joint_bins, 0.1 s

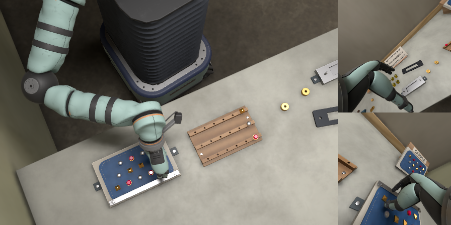R joints 46 60 -36 105 65 -98 96, 560 -311 54, 0 -1 -100, 93 -37 0, 17, tips 13 19 106, 13 61 107, 5 37 62. L joints 77 82 -37 118 112 -107 88, 494 265 295, 0 0 -100, -100 0 0, 81, tips 13 10 103, 18 -89 104, 3 -90 105. Torso joints 220. Base. Camera 702 -375 1265, -21 13 -97, 54 84 0

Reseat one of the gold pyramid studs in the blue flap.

128 128 128 128 128 128 128 174 128 122 127 128 133 127 128 128 128 128 128 128 128 128 128 128 255 128 128 128 128 128 128 128 128 128 128 128 128 128
